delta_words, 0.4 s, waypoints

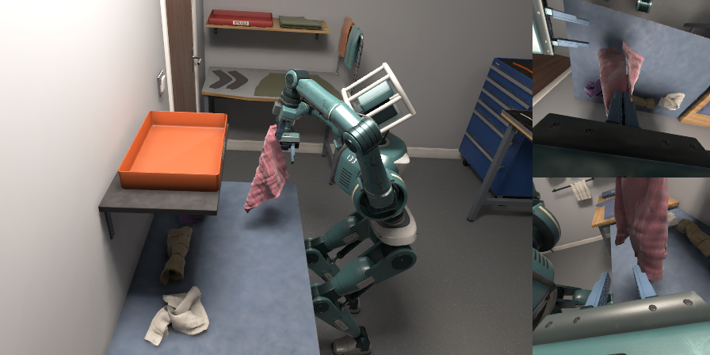R 123 794 1305, 1 42 -91, -100 0 -1, 41. L 78 626 1186, -22 98 -1, 2 -1 -100, 2. Base. Camera 1028, 3 56 83, 100 -6 0

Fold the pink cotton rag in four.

R right 0 L right 0 tipaway 0 close 1 B500500500
